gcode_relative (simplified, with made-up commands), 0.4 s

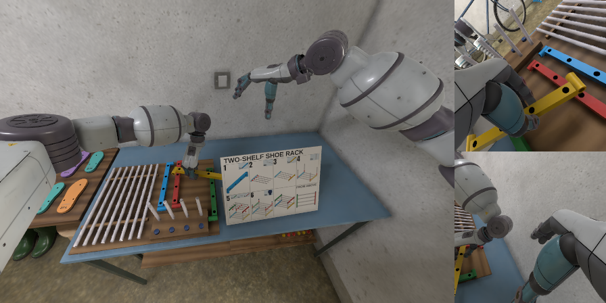R 692 -165 422, 20 20 -96, 67 69 28, 119, tips 21 -14 152, 30 130 154, 6 130 155. L 684 92 87, 13 -4 -99, 94 -32 14, 17, tips 22 -39 153, 29 -77 155, 6 -77 155. Base. Head -7 43. Camera 174 -10 690, 72 -9 -69, -12 -99 0

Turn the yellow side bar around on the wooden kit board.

T2 G91 G1 X-4.8 Y5.0 Z0.1 A-0.1 B-0.1 C16.7 S2.9
T2 M100 (index) 0.2 1.1 -0.8
